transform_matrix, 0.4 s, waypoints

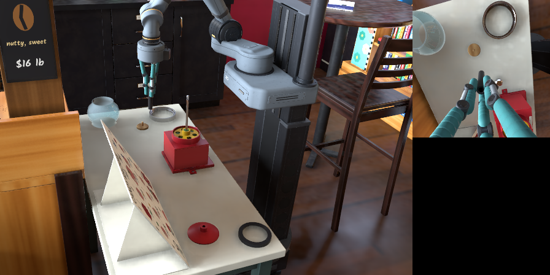R 432 -130 190, 2 -1 -100, -87 -50 -1, 15. Camera 845 1410 920, -34 -79 -50, -93 36 6
matrix: 0.498 -0.867 0.017 0.432 -0.867 -0.498 -0.012 -0.130 0.019 -0.009 -1.000 0.190; gripper: 0.015

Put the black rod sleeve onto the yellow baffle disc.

matrix: 0.498 -0.867 0.012 0.394 -0.867 -0.498 -0.004 -0.007 0.010 -0.008 -1.000 0.295; gripper: 0.009
